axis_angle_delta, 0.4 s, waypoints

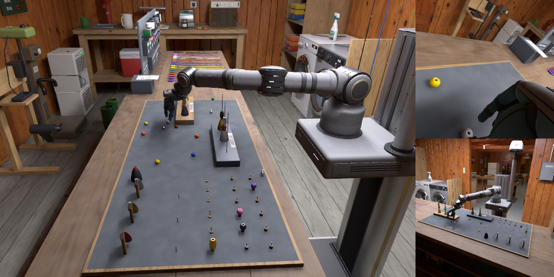R 665 -229 46, 16 8 -98, 43 -90 0, 14, tips 13 21 105, 13 58 106, 5 37 62. Base. Camera 572 907 535, -5 -88 -46, -100 6 0

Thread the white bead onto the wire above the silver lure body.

position: 0.2 0.2 -2.0; gripper: 0.8; thumb: 0.0 0.5 0.0; index: 0.0 -0.5 0.0; middle: 0.0 0.0 0.0
base: 0.0 0.0 0.0
